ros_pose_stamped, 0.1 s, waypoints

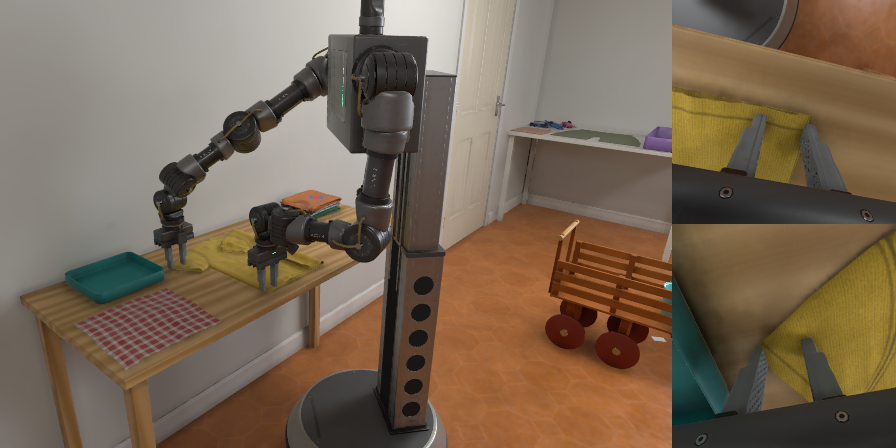R 605 -145 16, 0 0 -100, -75 -66 0, 34. L 329 36 16, 0 0 -100, 76 65 0, 34. Base. Camera 377 1306 692, -18 -92 -36, -98 18 3
right_pose: {position: {x: 0.6050, y: -0.1449, z: 0.0162}, orientation: {x: 0.910, y: -0.414, z: -0.001, w: 0.000}}
right_gripper: {position: 0.0343}
left_pose: {position: {x: 0.3293, y: 0.0361, z: 0.0160}, orientation: {x: -0.417, y: -0.909, z: -0.001, w: 0.000}}
left_gripper: {position: 0.0342}
base: {forward: 0.0000, left: 0.0000, turn_left: 0.000}

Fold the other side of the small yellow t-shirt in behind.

right_pose: {position: {x: 0.6051, y: -0.1449, z: 0.0130}, orientation: {x: 0.910, y: -0.415, z: 0.000, w: -0.002}}
left_pose: {position: {x: 0.3287, y: 0.0367, z: 0.0129}, orientation: {x: -0.417, y: -0.909, z: -0.001, w: 0.001}}
left_gripper: {position: 0.0312}
